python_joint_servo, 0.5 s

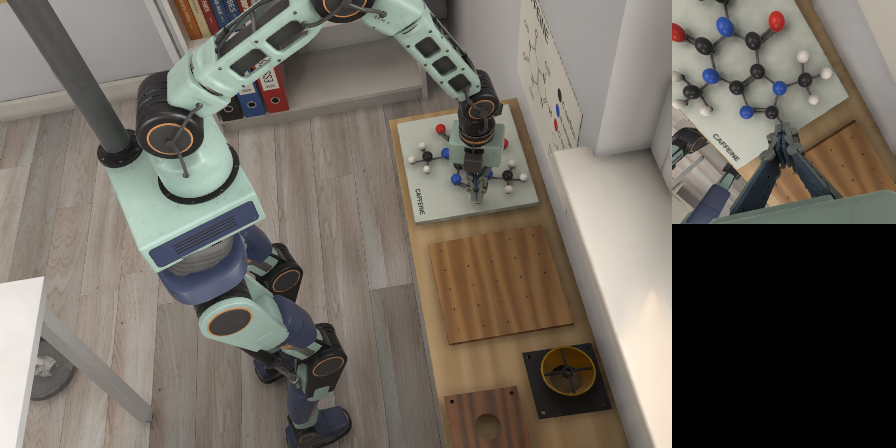R joints 19 54 1 98 -1 27 -66, 509 -156 54, 1 0 -100, 75 -67 0, 0. Torso joints 421. Base. Camera 30 -906 1260, 13 57 -81, 88 -44 -16
arm.servo_j([0.333, 0.946, 0.020, 1.718, -0.022, 0.473, -1.145])
arm.gripper.move(0.000)
torso.move(0.421)
base.move(0.000, 0.000, 0.000)

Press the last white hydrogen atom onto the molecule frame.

arm.servo_j([0.332, 0.871, 0.016, 1.745, -0.010, 0.523, -1.156])
